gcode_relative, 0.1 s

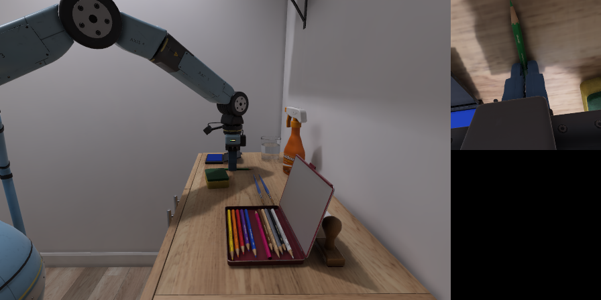R 352 812 13, 0 0 -100, 71 -71 0, 7. Camera 918 214 292, -69 68 -25, 71 71 -1

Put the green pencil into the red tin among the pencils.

G91 G1 X0.4 Y0.1 Z9.7 A0.0 B0.0 C0.0 S0.0
